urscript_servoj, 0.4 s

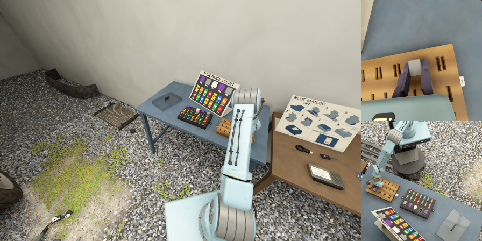R joints 26 54 -25 101 135 26 44, 549 -446 54, 52 -46 -72, -66 -75 0, 20. Torso joints 540. Base. Head -12 43. Camera 21 168 713, 72 -15 -68, -20 -98 0
servoj([0.4529, 0.9384, -0.4276, 1.7561, 2.3523, 0.4486, 0.7759])
rq_move(183)
set_torso([0.540])
set_base([0.000, 0.000, 0.0000])
set_head([-0.2007, 0.7491])

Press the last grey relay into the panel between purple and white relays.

servoj([0.4697, 0.8554, -0.3846, 1.7615, 2.3038, 0.3604, 0.8343])
rq_move(255)
set_base([0.000, 0.000, -0.0002])
set_head([-0.1979, 0.7489])
